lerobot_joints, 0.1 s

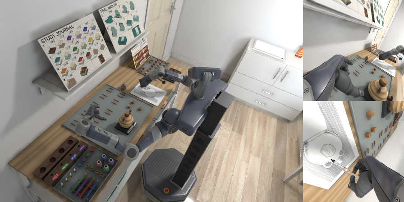R joints 46 65 -72 100 53 -73 -69, 578 -182 81, 71 -35 -62, 3 89 -46, 0, tips 19 35 107, 20 55 108, 7 44 64, -10 43 57, -22 41 52. L joints 71 79 -50 52 122 -101 -13, 475 409 246, -17 -76 -63, -93 33 -14, 59, tips 15 3 124, 15 -97 126, 6 -44 74, -10 -41 66, -21 -40 59. Torso joints 473. Base. Camera -193 1053 1321, 33 -63 -70, -80 -58 15
{"right_j1.pos": 46.2, "right_j2.pos": 64.9, "right_j3.pos": -71.9, "right_j4.pos": 99.6, "right_j5.pos": 52.6, "right_j6.pos": -73.2, "right_j7.pos": -69.1, "right_grip.pos": 0, "right_thumb_x.pos": 18.7, "right_thumb_y.pos": 35.0, "right_thumb_z.pos": 106.6, "right_index_x.pos": 19.6, "right_index_y.pos": 55.4, "right_index_z.pos": 107.6, "right_middle_x.pos": 6.6, "right_middle_y.pos": 44.4, "right_middle_z.pos": 64.4, "right_ring_x.pos": -9.7, "right_ring_y.pos": 42.6, "right_ring_z.pos": 57.2, "right_little_x.pos": -21.8, "right_little_y.pos": 41.3, "right_little_z.pos": 52.4, "left_j1.pos": 70.6, "left_j2.pos": 79.1, "left_j3.pos": -50.0, "left_j4.pos": 52.4, "left_j5.pos": 122.2, "left_j6.pos": -100.8, "left_j7.pos": -12.9, "left_grip.pos": 61, "left_thumb_x.pos": 15.0, "left_thumb_y.pos": 3.4, "left_thumb_z.pos": 124.5, "left_index_x.pos": 15.0, "left_index_y.pos": -97.5, "left_index_z.pos": 125.5, "left_middle_x.pos": 6.2, "left_middle_y.pos": -43.5, "left_middle_z.pos": 74.4, "left_ring_x.pos": -9.7, "left_ring_y.pos": -40.5, "left_ring_z.pos": 65.6, "left_little_x.pos": -21.5, "left_little_y.pos": -39.5, "left_little_z.pos": 59.1, "t1.pos": 473.0, "forward.pos": 0.0, "left.pos": 0.0, "turn_left.pos": 0.0}

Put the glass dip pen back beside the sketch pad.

{"right_j1.pos": 45.0, "right_j2.pos": 64.7, "right_j3.pos": -70.6, "right_j4.pos": 98.1, "right_j5.pos": 51.9, "right_j6.pos": -73.5, "right_j7.pos": -65.6, "right_grip.pos": 1, "right_thumb_x.pos": 19.9, "right_thumb_y.pos": 38.8, "right_thumb_z.pos": 105.1, "right_index_x.pos": 19.9, "right_index_y.pos": 52.1, "right_index_z.pos": 105.9, "right_middle_x.pos": 6.6, "right_middle_y.pos": 44.7, "right_middle_z.pos": 65.0, "right_ring_x.pos": -9.7, "right_ring_y.pos": 42.7, "right_ring_z.pos": 57.1, "right_little_x.pos": -21.3, "right_little_y.pos": 40.5, "right_little_z.pos": 52.1, "left_j1.pos": 70.6, "left_j2.pos": 79.1, "left_j3.pos": -50.0, "left_j4.pos": 52.4, "left_j5.pos": 122.2, "left_j6.pos": -100.8, "left_j7.pos": -12.9, "left_grip.pos": 61, "left_thumb_x.pos": 14.6, "left_thumb_y.pos": 3.9, "left_thumb_z.pos": 124.9, "left_index_x.pos": 15.0, "left_index_y.pos": -97.4, "left_index_z.pos": 125.5, "left_middle_x.pos": 6.2, "left_middle_y.pos": -43.5, "left_middle_z.pos": 74.0, "left_ring_x.pos": -9.8, "left_ring_y.pos": -40.5, "left_ring_z.pos": 65.2, "left_little_x.pos": -21.3, "left_little_y.pos": -39.5, "left_little_z.pos": 59.2, "t1.pos": 473.0, "forward.pos": 0.0, "left.pos": 0.1, "turn_left.pos": 0.0}
